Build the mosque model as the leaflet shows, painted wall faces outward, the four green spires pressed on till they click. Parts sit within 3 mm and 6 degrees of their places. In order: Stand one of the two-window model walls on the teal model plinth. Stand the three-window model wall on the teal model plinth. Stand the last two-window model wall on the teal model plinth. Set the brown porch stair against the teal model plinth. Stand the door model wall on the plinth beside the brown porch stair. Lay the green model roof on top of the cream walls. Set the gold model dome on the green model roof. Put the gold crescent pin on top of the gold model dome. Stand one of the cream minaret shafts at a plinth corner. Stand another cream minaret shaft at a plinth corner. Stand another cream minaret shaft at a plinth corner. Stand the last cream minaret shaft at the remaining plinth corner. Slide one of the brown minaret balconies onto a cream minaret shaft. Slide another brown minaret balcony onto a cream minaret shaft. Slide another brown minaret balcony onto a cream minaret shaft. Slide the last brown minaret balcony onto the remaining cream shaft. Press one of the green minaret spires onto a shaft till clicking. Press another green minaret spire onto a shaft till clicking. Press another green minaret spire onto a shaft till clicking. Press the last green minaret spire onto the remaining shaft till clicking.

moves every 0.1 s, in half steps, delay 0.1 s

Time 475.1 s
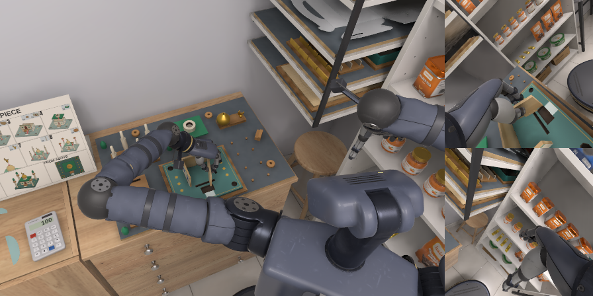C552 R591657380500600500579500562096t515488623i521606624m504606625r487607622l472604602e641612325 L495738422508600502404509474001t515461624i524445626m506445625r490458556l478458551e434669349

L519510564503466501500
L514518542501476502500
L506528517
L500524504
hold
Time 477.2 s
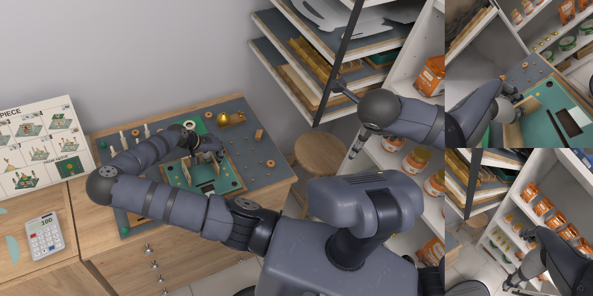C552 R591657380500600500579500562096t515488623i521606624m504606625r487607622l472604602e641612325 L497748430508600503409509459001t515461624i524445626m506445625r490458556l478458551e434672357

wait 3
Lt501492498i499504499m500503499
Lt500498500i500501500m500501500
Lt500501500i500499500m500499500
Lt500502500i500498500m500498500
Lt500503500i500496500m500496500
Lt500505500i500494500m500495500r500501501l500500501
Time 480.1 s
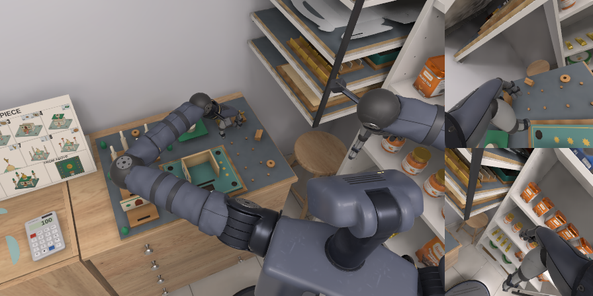C552 R591657380500600500579500562096t515488623i521606624m504606625r487607622l472604602e641612325 L516737460510599495437502422053t515487625i524419626m506419626r490460566l479461559e444695384

L577534550496466497500
L584534542496466497500
L586536536495468498500
L582538532496470497500
L567538523496474497500
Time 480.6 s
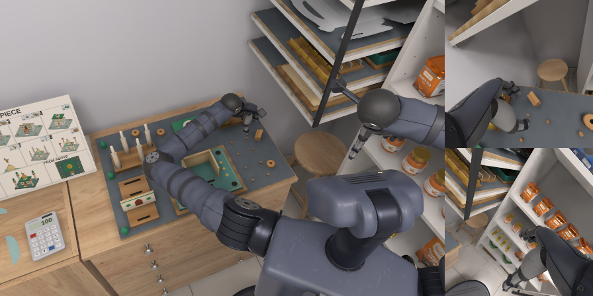C552 R591657380500600500579500562096t515488623i521606624m504606625r487607622l472604602e641612325 L536745471514599493462499408053t515487625i524419626m506419626r490460566l479461559e462712400

L536536511
L512532503
L502518499
hold
hold
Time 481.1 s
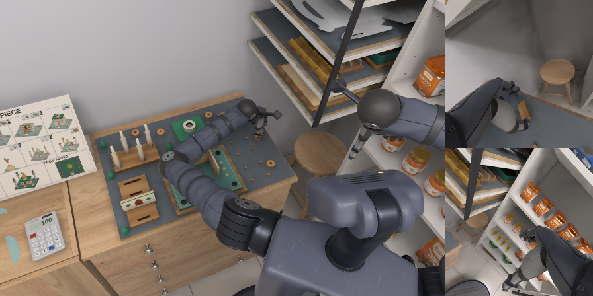C552 R591657380500600500579500562096t515488623i521606624m504606625r487607622l472604602e641612325 L543752473516598493470498405053t515487625i524419626m506419626r490460566l479461559e466715402

hold
L500512500502498499500
L500524500
L499526498
L502520499
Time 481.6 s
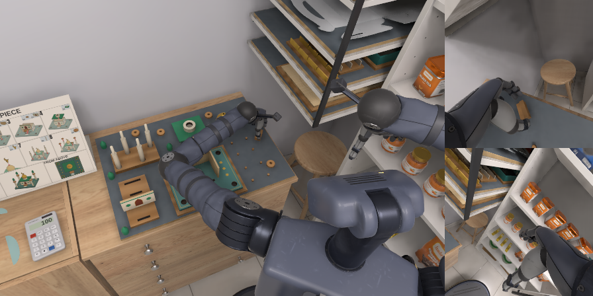C552 R591657380500600500579500562096t515488623i521606624m504606625r487607622l472604602e641612325 L543756473516599494471499404053t515487625i524419626m506419626r490460566l479461559e466717401

L502512499
hold
hold
Lt500494500i500504500m500505500
Lt500493500i500505500
L500500500t500493500i500505500m500505500
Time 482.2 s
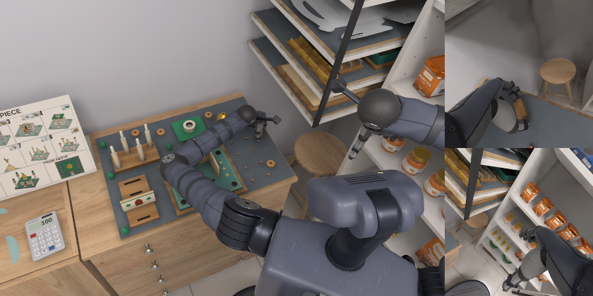C552 R591657380500600500579500562096t515488623i521606624m504606625r487607622l472604602e641612325 L543758473516598494471499404045t515483625i524422626m506423626r490460566l479461559e466717401

Lt500495500i500506500m500505500
Lt500500499i500506500m500502500
Li500503500m500500499
Lt500493499m500502499
Lt501488498i499502499m500504499r500500497l500499498
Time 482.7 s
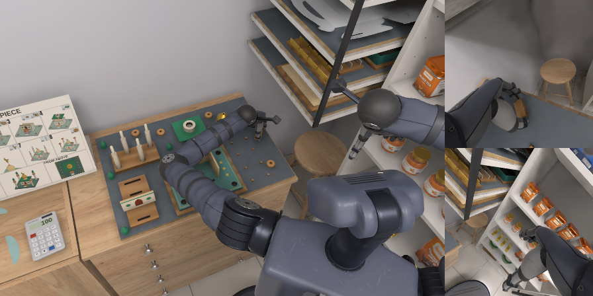C552 R591657380500600500579500562096t515488623i521606624m504606625r487607622l472604602e641612325 L543758473516599494471499404041t515482624i524427626m506425625r490460566l479461559e466717401

L500496500i499504499m500505499l501500497
L500482500t500493499i499503499r500500497l501500497
L499464498m500507498r500500497l501499498
L499440494500508500500r500500497l500500498
L500420487500516500500t499493499i500499500r500500497l500500498
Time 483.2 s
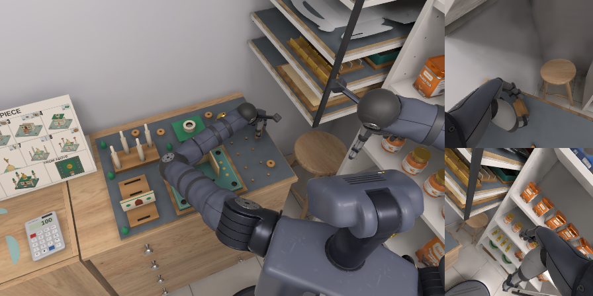C552 R591657380500600500579500562096t515488623i521606624m504606625r487607622l472604602e641612325 L543750473516599494469499405036t516479624i523430625m506425625r490460561l479460555e465715402

L499422479500526500500
L495438471500534500500r500499498l500499498
L496456469500538500500t499492499i500501500r500499498
L497470470500540500500t499491499i500502500l500499498
L497478470498538501500t499490498m500508498r499499498
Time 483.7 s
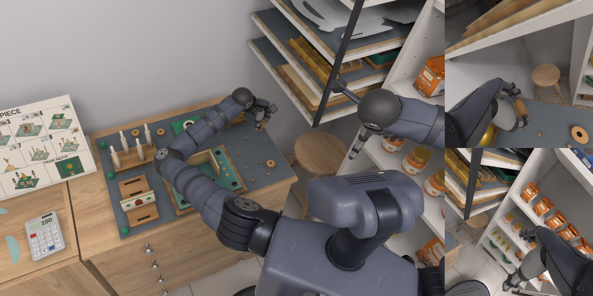C552 R591657380500600500579500562096t515488623i521606624m504606625r487607622l472604602e641612325 L542735465513599490441500419036t516479624i524430625m506424625r491459558l479460552e462709401

L497484470497538499500l500499499
L497488470499538498500r499499499
L496492469500538500500r500498499
L496494469500538500500
L497498470500538500500
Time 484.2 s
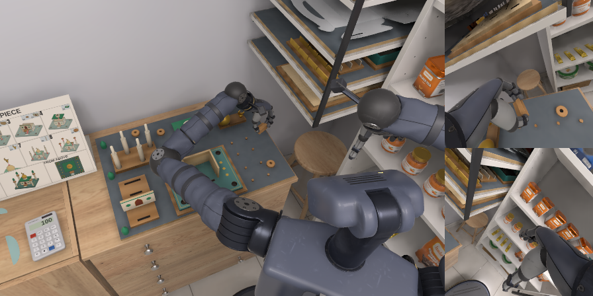C552 R591657380500600500579500562096t515488623i521606624m504606625r487607622l472604602e641612325 L541732457509599486416500445036t516478624i524431625m506424625r490457556l478459551e460708400

L497500470498538501500
L496500469498538501500
L496500469500538500500
L496502469500538500500e501498502
L496502469498538501500
